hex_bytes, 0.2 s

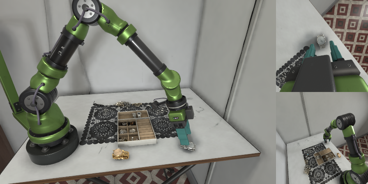R 171 383 428, 31 94 -13, -39 0 -92, 50. Camera 1156, 0 43 90, 100 1 0

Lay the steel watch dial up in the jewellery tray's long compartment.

80D7EF8B68087FE7E2783
